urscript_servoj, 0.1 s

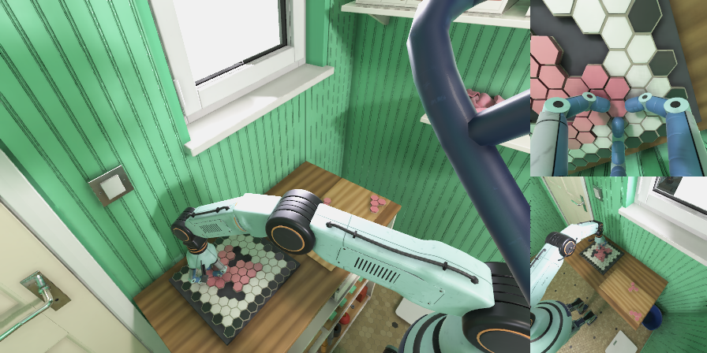R joints -19 67 47 -2 60 -11, 624 221 20, -1 0 -100, 86 51 -1, 24, tips 0 -21 132, 16 9 133, -17 9 132. Torso joints 283. Base. Camera 79 403 872, 57 -50 -65, -71 -69 -9
servoj([-0.3247, 1.1712, 0.8139, -0.0388, 1.0463, -0.1965])
rq_move(213)
set_thumb([0.000, -0.021, 0.132])
set_index([0.016, 0.009, 0.133])
set_middle([-0.017, 0.009, 0.132])
set_torso([0.283])
set_base([0.000, 0.000, 0.0000])

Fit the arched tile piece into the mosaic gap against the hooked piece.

servoj([-0.3247, 1.1726, 0.8129, -0.0388, 1.0458, -0.1965])
rq_move(239)
set_thumb([0.000, -0.018, 0.130])
set_index([0.013, 0.007, 0.132])
set_middle([-0.014, 0.007, 0.131])
